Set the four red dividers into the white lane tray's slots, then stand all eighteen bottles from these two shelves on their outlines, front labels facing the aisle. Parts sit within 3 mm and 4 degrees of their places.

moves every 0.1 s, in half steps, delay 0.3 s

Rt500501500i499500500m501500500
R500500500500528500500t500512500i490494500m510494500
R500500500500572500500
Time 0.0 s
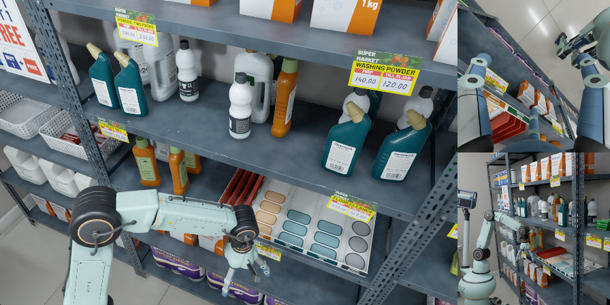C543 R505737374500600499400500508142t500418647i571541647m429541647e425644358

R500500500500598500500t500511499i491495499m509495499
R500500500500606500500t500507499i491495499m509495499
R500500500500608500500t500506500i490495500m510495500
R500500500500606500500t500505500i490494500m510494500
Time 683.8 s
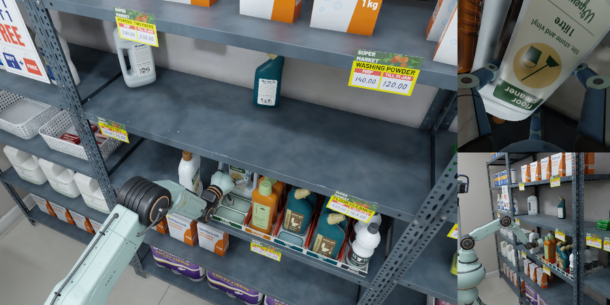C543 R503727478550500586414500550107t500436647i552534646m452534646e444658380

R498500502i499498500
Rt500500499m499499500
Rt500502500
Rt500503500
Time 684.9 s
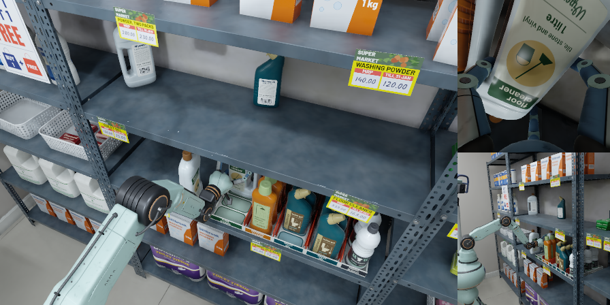C543 R502727479550500586414500550126t500428646i561536646m439535647e443658380

R495500489t500503501
R490500477
R485500468
R482498466t500502500
R481498470
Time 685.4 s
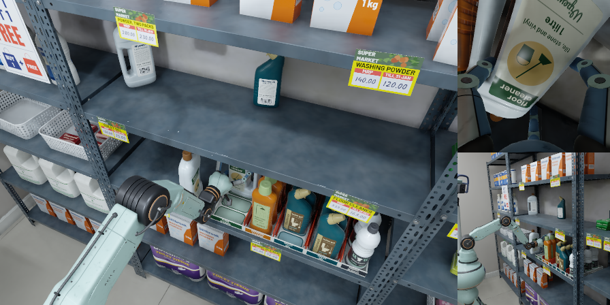C543 R501727478550500587413500550125t500429647i561536646m439535647e443658380

R485500476t500499499
R493500487
R498500496
Rt500499500
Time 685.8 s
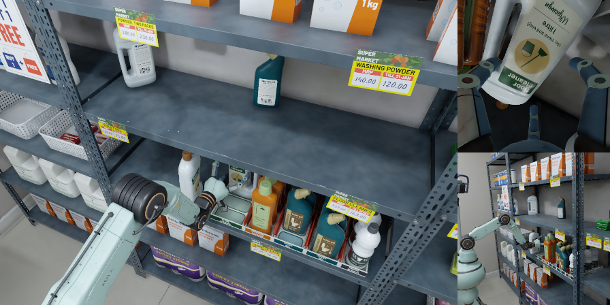C543 R497727471550500587413500550124t500431647i561536646m439535647e442654379

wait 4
R496500477500496500500t500504501i495497501m504497501
R493502451500492500500t500515502i482489502m518489502
R492504427500488500500t500505501i494496501m506496501
R490504408500484500500t500515500i481488500m520489500
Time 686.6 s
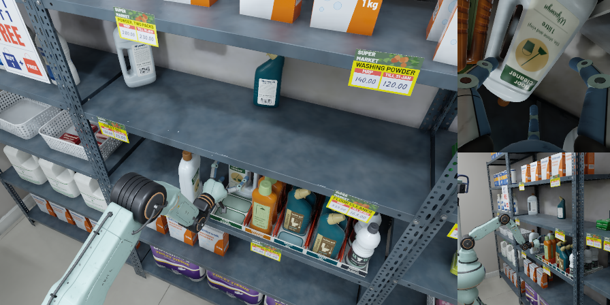C543 R497727470550500587413500550125t500429646i561536646m439535647e442653378

R489504398500484500500t500495498i507504498m493504498
R487504398500484500500
R485506396502482500500t500491499i512507499
R487504396502482500500
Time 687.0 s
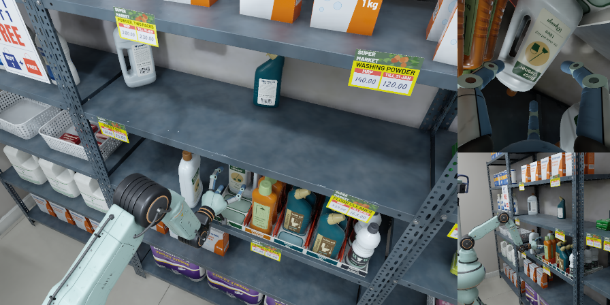C543 R494728454543500590410500543100t500440648i549528648m451528648e447648372

R489504400500482498500
R488504408500484498500
R492504429502488500500
R495502451502490500500
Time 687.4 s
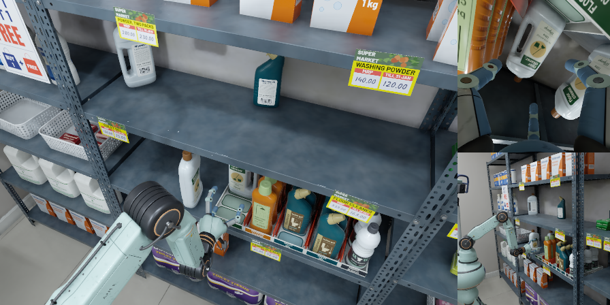C543 R491729432531500595405499531114t500434647i556532647m444532646e456645362

R497502475
hold
R500500500
hold
